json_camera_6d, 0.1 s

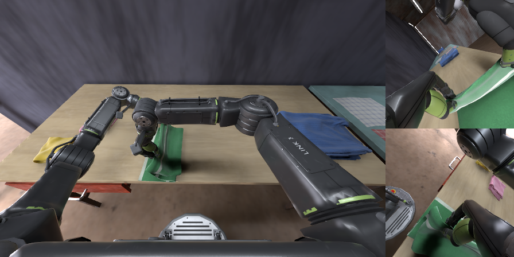R -153 111 518, 38 62 69, -93 22 30, 1, tips 15 33 124, 21 48 125, 4 50 124, -13 47 122, -28 49 110. L -137 -30 640, 38 62 69, -92 22 31, 0, tips 16 -31 123, 21 -47 124, 6 -46 125, -13 -47 122, -28 -49 109. Base. Head 0 49. Camera 1359, 0 -66 -75
{"right": {"position": [-0.153, 0.111, 0.518], "rotation": [-0.034, 0.753, -0.657, -0.926, 0.224, 0.304], "gripper": 0.001, "thumb": [0.015, 0.033, 0.124], "index": [0.021, 0.048, 0.125], "middle": [0.004, 0.050, 0.124], "ring": [-0.013, 0.047, 0.122], "little": [-0.028, 0.049, 0.110]}, "left": {"position": [-0.137, -0.030, 0.640], "rotation": [-0.038, 0.752, -0.658, -0.924, 0.225, 0.310], "gripper": 0.000, "thumb": [0.016, -0.031, 0.123], "index": [0.021, -0.047, 0.124], "middle": [0.006, -0.046, 0.125], "ring": [-0.013, -0.047, 0.122], "little": [-0.028, -0.049, 0.109]}, "base": [0.000, 0.000, 0.000], "head": [0.000, 0.850]}

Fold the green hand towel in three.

{"right": {"position": [-0.166, 0.121, 0.530], "rotation": [-0.030, 0.756, -0.654, -0.916, 0.241, 0.321], "gripper": 0.000, "thumb": [0.019, 0.065, 0.109], "index": [0.019, 0.030, 0.116], "middle": [0.005, 0.043, 0.120], "ring": [-0.013, 0.048, 0.121], "little": [-0.028, 0.049, 0.109]}, "left": {"position": [-0.150, -0.019, 0.653], "rotation": [-0.038, 0.752, -0.658, -0.913, 0.241, 0.328], "gripper": 0.000, "thumb": [0.019, -0.061, 0.110], "index": [0.019, -0.029, 0.115], "middle": [0.005, -0.038, 0.120], "ring": [-0.013, -0.048, 0.122], "little": [-0.028, -0.049, 0.109]}, "base": [0.000, 0.000, 0.000], "head": [0.000, 0.849]}
